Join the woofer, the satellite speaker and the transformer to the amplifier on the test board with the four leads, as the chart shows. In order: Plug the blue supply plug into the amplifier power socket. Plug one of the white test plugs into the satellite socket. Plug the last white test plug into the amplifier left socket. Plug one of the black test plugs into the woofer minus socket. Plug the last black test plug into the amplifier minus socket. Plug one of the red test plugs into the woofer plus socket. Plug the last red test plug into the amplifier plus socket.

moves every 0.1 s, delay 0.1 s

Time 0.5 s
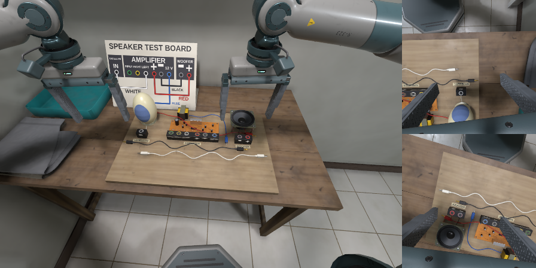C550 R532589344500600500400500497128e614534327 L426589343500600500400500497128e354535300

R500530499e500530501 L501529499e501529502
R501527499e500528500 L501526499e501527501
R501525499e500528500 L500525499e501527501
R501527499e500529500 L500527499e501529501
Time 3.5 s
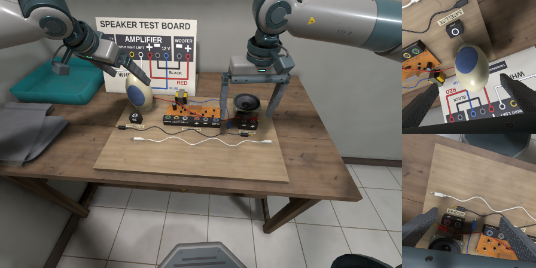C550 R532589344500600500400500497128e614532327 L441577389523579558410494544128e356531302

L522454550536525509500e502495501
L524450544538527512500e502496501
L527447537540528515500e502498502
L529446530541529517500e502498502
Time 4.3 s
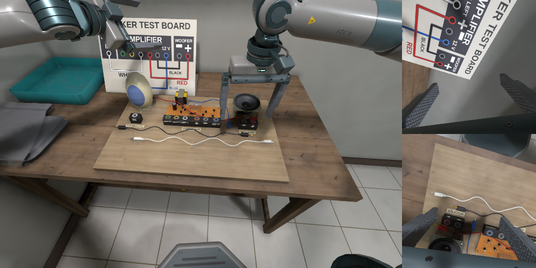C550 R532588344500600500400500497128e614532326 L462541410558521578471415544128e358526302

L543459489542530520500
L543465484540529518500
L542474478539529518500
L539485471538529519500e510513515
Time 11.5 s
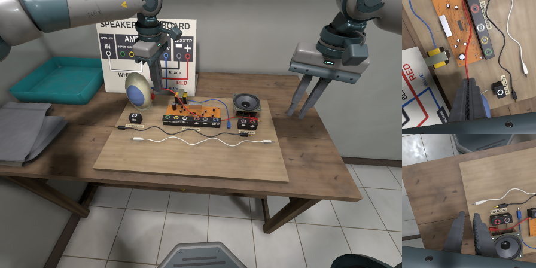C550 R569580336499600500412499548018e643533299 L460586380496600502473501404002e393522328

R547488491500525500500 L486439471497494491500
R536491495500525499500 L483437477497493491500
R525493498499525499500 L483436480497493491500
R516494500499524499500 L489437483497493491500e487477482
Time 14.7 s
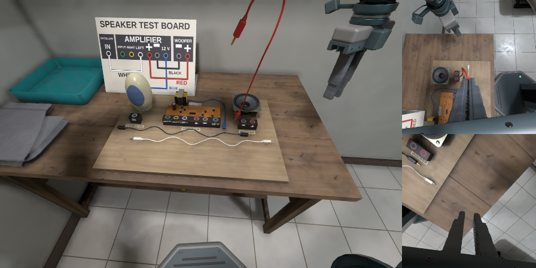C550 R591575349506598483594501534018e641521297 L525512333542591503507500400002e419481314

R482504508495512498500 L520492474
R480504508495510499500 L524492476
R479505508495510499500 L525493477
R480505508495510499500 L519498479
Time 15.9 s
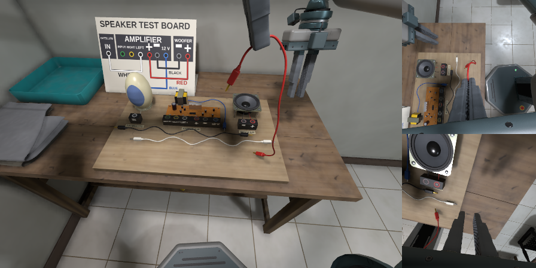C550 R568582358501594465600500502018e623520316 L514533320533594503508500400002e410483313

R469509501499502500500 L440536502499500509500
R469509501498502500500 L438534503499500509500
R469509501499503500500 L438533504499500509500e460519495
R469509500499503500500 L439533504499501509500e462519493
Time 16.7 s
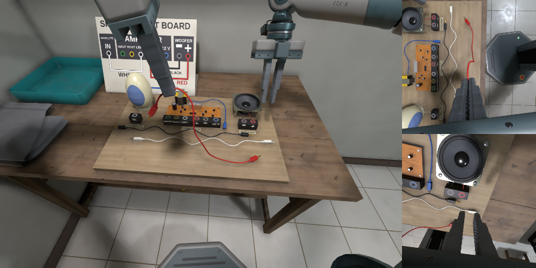C550 R551587359499593462600500498018e613522324 L481552323517599501507500400002e387494310

L500500499500500501500
hold
L500499499
hold
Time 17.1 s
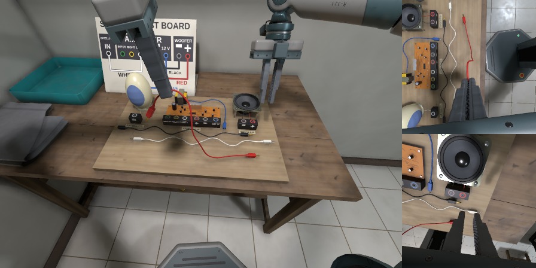C550 R551587359499592462600500497018e612522324 L481552324516599501507500400002e387494311

hold
R499498498
hold
hold
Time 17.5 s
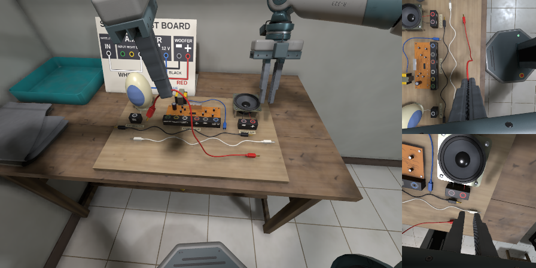C550 R551587359499593462600500497018e612521324 L481552324516599501507500400002e387494311

hold
R490503500 L483515500500502504500
R480506500499501500500 L466531502500503509500
R472509501499502500500 L454545503500505512500
R469509501498503500500 L451549503499506514500e484522504
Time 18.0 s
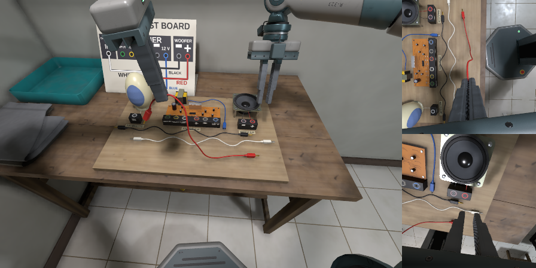C550 R546589359498592461600500496018e609522327 L472561325508600501504501400002e383499311

R469509501 L452550503500506514500e487521504
R470509500499502500500 L453551502500506515500e489521505
R471509501499503500500 L456552502500506515500e493523508
R471509501 L460555502500505516500e499524512
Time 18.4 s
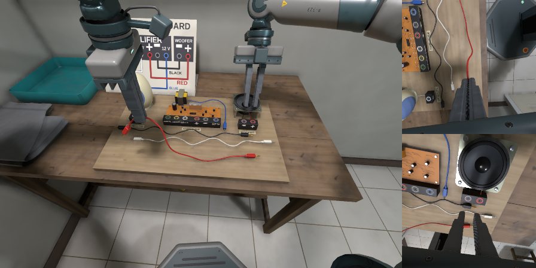C550 R537592360498592460600500494018e601524331 L458577326494600501497500400002e379506313

R472509501499502500500 L465558502501504517500e508525518
R475508500499502501500 L470560501501503518500e515525523
R480506500499502501500 L476558501501503516500e519527525
R487504500 L481554500501503514500e519527524
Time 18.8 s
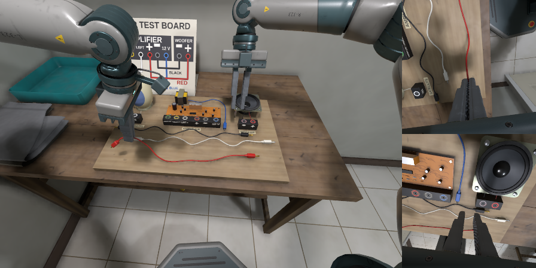C550 R528595360497591458600500491018e595526335 L446597327474597502492500400002e383514319

R493502499 L487544500501502510500
R497500499 L491534499501501506500
R499499499 L496523499501501503500
L499514499
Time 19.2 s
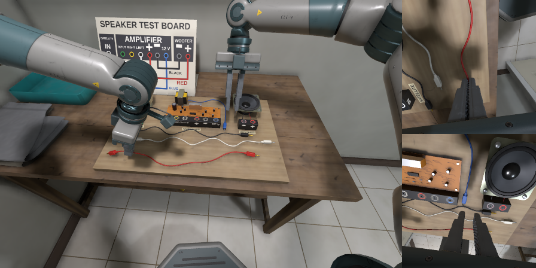C550 R525597361496591458600500491018e594526335 L442612327463593503490500400002e387522324

hold
L500502499
hold
hold
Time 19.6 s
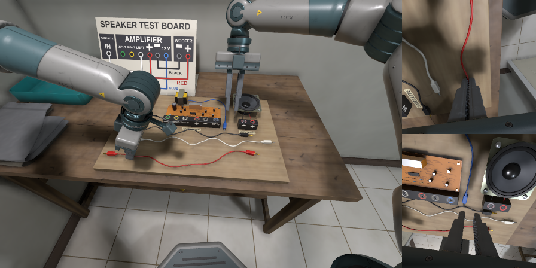C550 R525597361496591458600500490018e593526335 L441615327462593504490500401002e387523325

hold
hold
hold
R501499499
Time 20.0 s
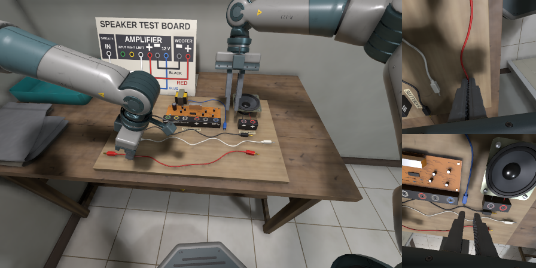C550 R525597361496591458600500490018e593526335 L441615327462593504490500401002e387523325

hold
hold
hold
hold
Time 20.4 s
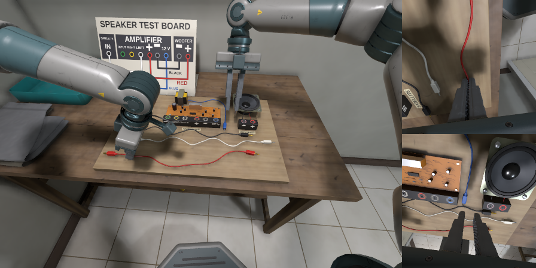C550 R525597361496591458600500490018e594526335 L441615327462593504490500401002e387523325

R499501497502500500500 L500499499500500500517
R498504496505500499500
R496508494510500499500 L500496499
R495511492514500499500 L500491499
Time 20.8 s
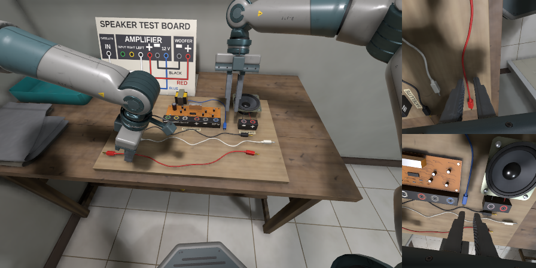C550 R524598360497593463600500490018e595525335 L441615327462593504490500401019e387523325

R493514489518500499500 L499483499
R493516488521500498500e509486492 L497477501
R493516488521500498500e506485493 L490472506501499501500
R493514489519500499500 L481469511501499503505
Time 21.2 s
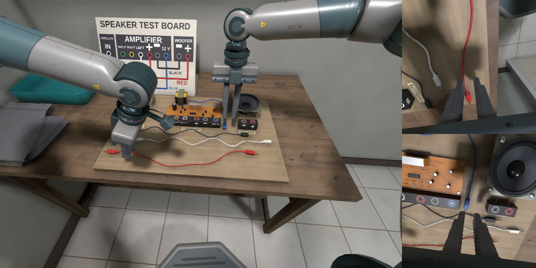C550 R522603357499599485600499490018e598521332 L440608328462593504490500401019e385519323

R494511491515500500500 L469469519500498504500
R495507494510500500500 L459470525500498505500e477487478
R497504496 L452471529500498506500
R499501498502500500500 L449472530501498507500
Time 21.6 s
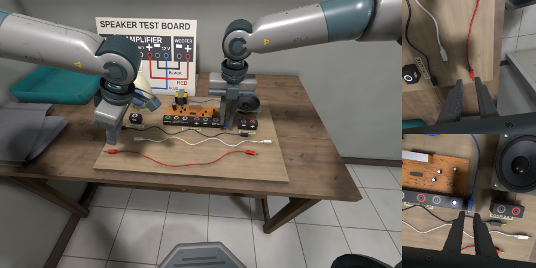C550 R520607355500600499600500490018e599518331 L428598336458591503492500400024e377514315

L451473529501498507500
L456476527501498507500e487488483
L466480521e495482486
L476486515501500504500e500484491
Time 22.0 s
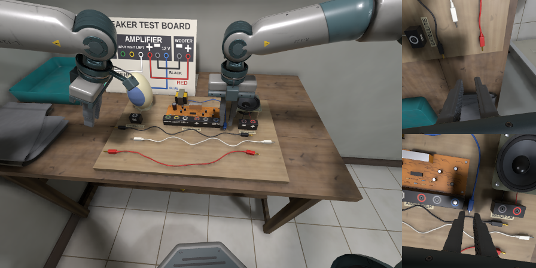C550 R520607354500600500600500490018e599518331 L413590346452588502495500400024e371510308

L487491508
hold
hold
R500499499
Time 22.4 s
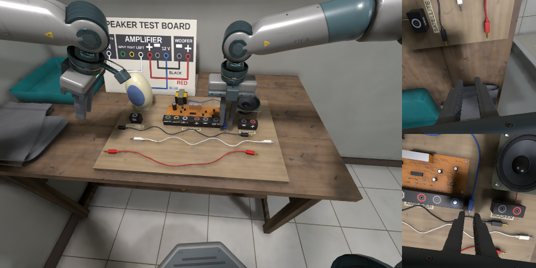C550 R520607354500600499600500490018e599518331 L409588348450587503494500400024e371508307

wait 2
R500504499
R501509498501499500500
R501516498
R501520498
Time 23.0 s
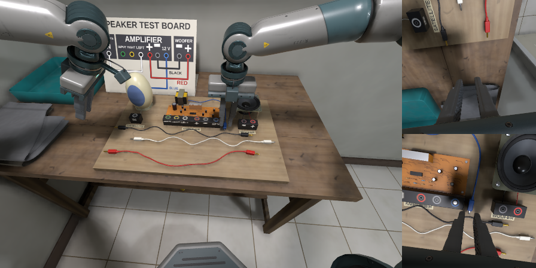C550 R520609354500600500600500491018e599520331 L409588348450586503494500400024e371508307

R501518499
R500513499
hold
R500502499
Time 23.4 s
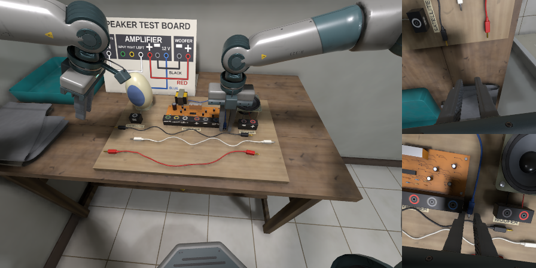C550 R520615354500600500600500491018e599523332 L409588348450586503494500400024e371508307

hold
R501500499500500500491
hold
hold
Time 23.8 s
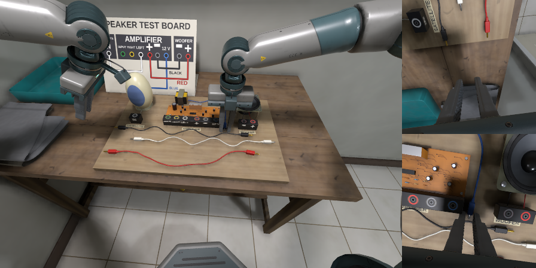C550 R520615354500600500600500491011e599523332 L409588348450586503494500400024e371508307

hold
R501499499500500500497
R502499499
R503499499
R505499499
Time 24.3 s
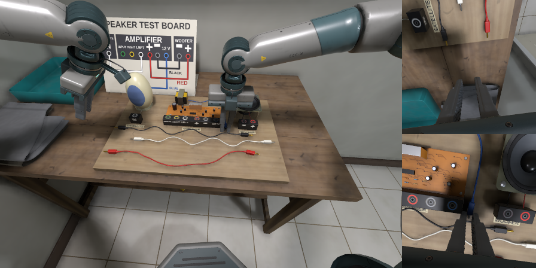C550 R521615354500600500600500491011e599523332 L409588348450587503494500400024e371508307

R507499499
R507499499
R506499499
hold
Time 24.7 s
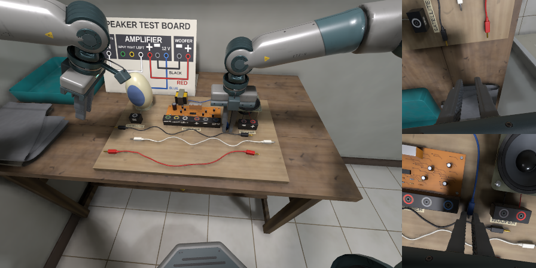C550 R523615354500600500600500491011e601523331 L409588348450586503494500400024e371508307

R501499499500500500507
hold
hold
hold
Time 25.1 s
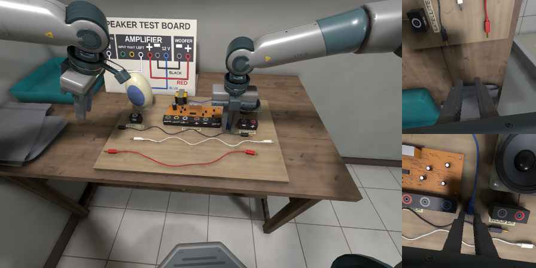C550 R523615354500600500600500491018e601523331 L409588348450586503494500400024e371508307

hold
R501496499
R501493499499500500500
R501488500496500500500
R501486503491500501500
R501486505486501501500
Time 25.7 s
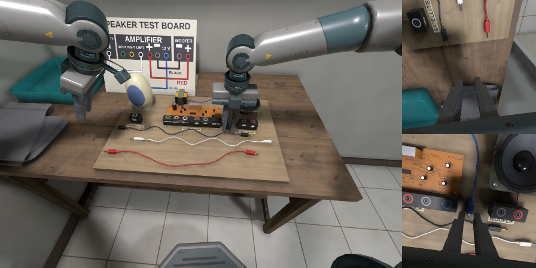C550 R523613354500600497600500491018e601523331 L409588348450586503494500400024e371508307

R500487507481500501500
R500489508478500502500
R500489508477500502500
R501490507478500502500
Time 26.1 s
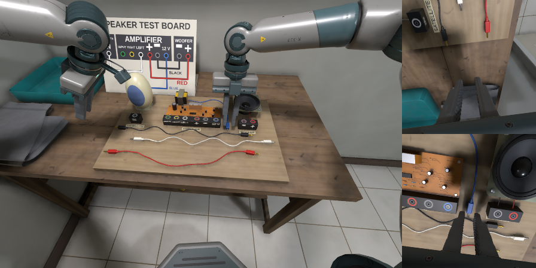C550 R523608357497596472600500491018e597527334 L409588348450586503494500400024e371508307

R501491506480500502500
R501493505484500501500
R500495503489500501500
R501497501494500500500e488504505
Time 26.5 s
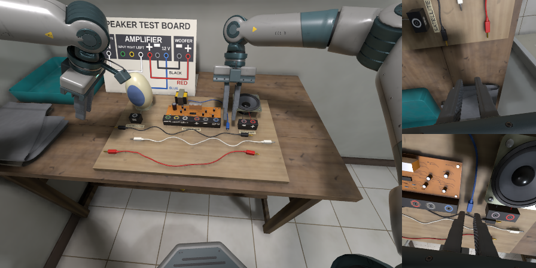C550 R524606359496589454600500491018e591532337 L409588348450586503494500400024e371508307

hold
hold
hold
hold
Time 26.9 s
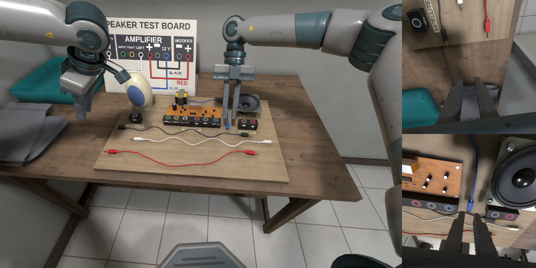C550 R524605360496587451600500491018e590532338 L409588348450587503494500400024e371508307

hold
R500506500500502500500
R500513501500504500500
R501521501500505500500
R501524500
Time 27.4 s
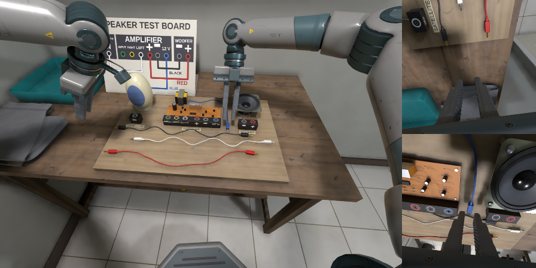C550 R524609360494587451599500487018e591534338 L409588348450587503494500400024e371508307

R501520499500502501500
R500513499
R501507499
R501503499500500500500
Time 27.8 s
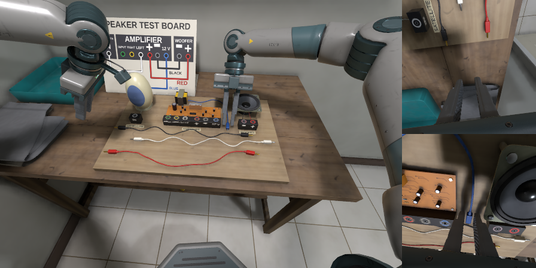C550 R524615360492587451599500486018e591538338 L409588348450587503494500400024e371508307

hold
R500499499500500500482
hold
hold
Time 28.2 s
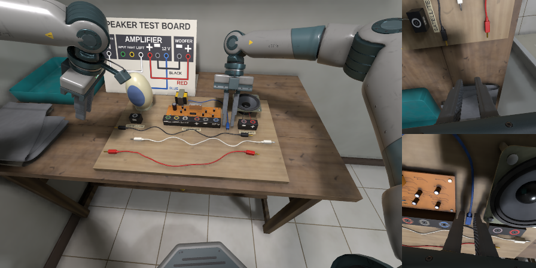C550 R524615360492587450599500486011e591538338 L409588348450586503494500400024e371508307

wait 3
R500496499501500500500 L508501498
R500492499502499500500 L518503497
R501486500504497499500 L533507496
R500481499507495499500 L542509496
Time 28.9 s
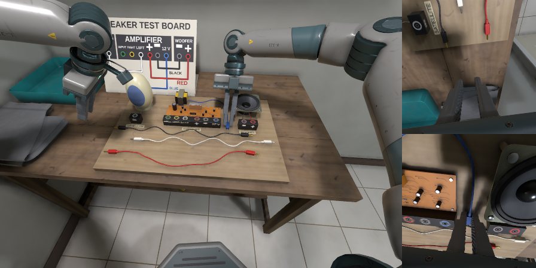C550 R524614360493587452599500486011e592536338 L413589348450587503494500400024e375508310

R499480499510493500500 L541510496
R498481499514491500500 L532508496
R497485499516489501500 L520504497
R496488500518488501500
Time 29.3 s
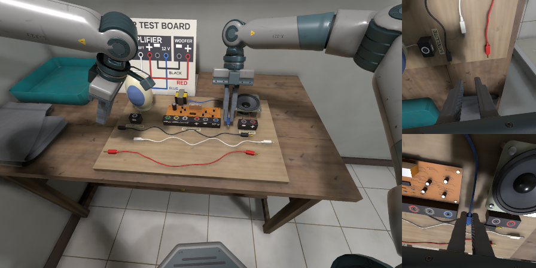C550 R523607360498594465600501497011e593529336 L426592347449586503494500400024e383508317

R495491500519487501500
R495492500519487502500
R494492500519486502500
R495493500519486503500e510485491
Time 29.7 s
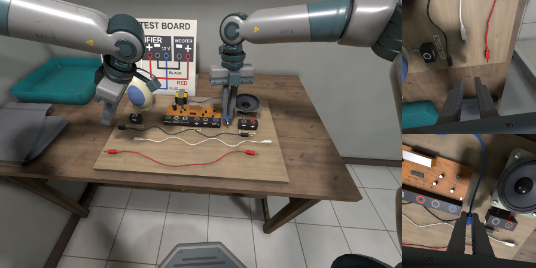C550 R522605361500599484599501511011e597523333 L427592347450586503494500400024e384508317

R495492500519487504500 Le502499500
R495493499519487506500
R495492499518487507500
R495493499518486507500
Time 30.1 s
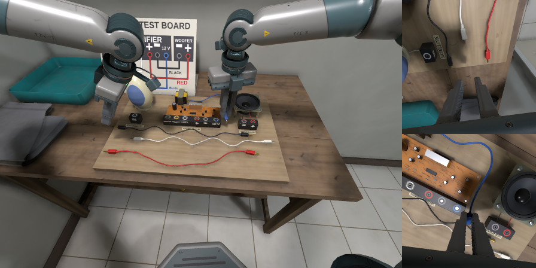C550 R520602361496599510596501529011e602518329 L427592347450587503494500400024e384507317

R495492500518486507500
R494492499518487507500
R494492499518487508500
R494493499517487509500
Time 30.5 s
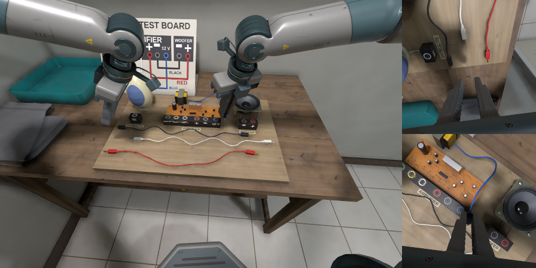C550 R518600361486595527591501542011e609519325 L427592347450587503494500400024e384507317

R495493499516486511500
R495493499516486512500
R496493500516487512500e533521483
R495493499516487512500
